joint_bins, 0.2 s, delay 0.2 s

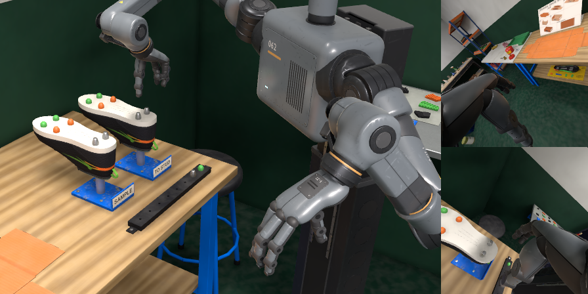R joints 85 104 -94 119 -81 109 -2, 328 -369 298, 1 0 -100, -85 -53 -1, 83, tips 17 -3 123, 28 96 125, 6 96 125, -13 40 67. L joints -6 51 42 131 65 -102 10, 413 473 382, 0 0 -100, -100 0 0, 96, tips 17 13 122, 29 -106 123, 6 -107 125, -18 -107 121. Torso joints 748. Base. Camera 879 1078 978, -42 -77 -49, -89 45 5

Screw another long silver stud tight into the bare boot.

129 144 137 154 103 118 75 221 128 128 128 128 128 128 128 128 128 128 128 128 128 128 127 128 128 128 128 255 128 128 128 128 128 128 128 128 128 128 128 128 128 128 128 128
